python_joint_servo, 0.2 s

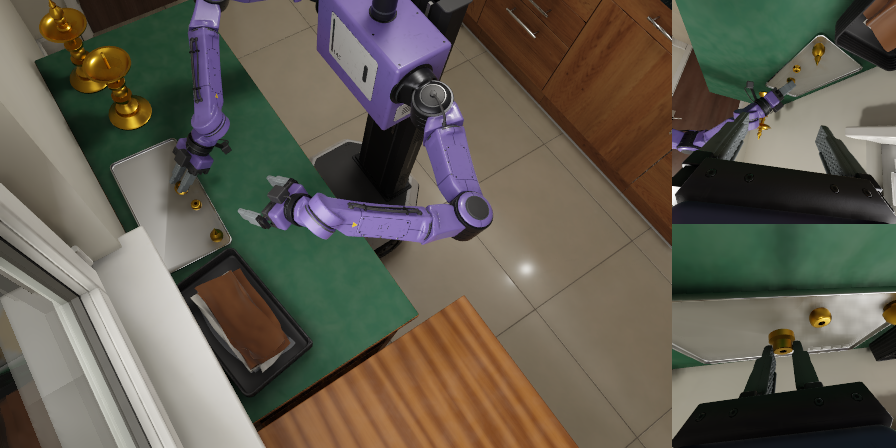R joints 100 18 63 85 44 58 -118, 653 -30 59, 63 9 -77, -14 99 0, 26. L joints 78 73 115 105 -35 -72 -23, 534 215 259, 29 -76 -58, 93 36 0, 93. Torso joints 693. Base. Camera 752 721 1335, -28 -30 -91, -83 56 7
right.servo_j([1.742, 0.318, 1.096, 1.491, 0.764, 1.015, -2.057])
right.gripper.move(0.026)
left.servo_j([1.365, 1.276, 2.008, 1.832, -0.609, -1.256, -0.397])
left.gripper.move(0.093)
torso.move(0.693)
base.move(0.000, 0.000, 0.000)

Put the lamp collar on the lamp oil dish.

right.servo_j([1.814, 0.340, 1.114, 1.528, 0.824, 1.060, -2.106])
right.gripper.move(0.015)
left.servo_j([1.365, 1.276, 2.008, 1.833, -0.609, -1.256, -0.396])
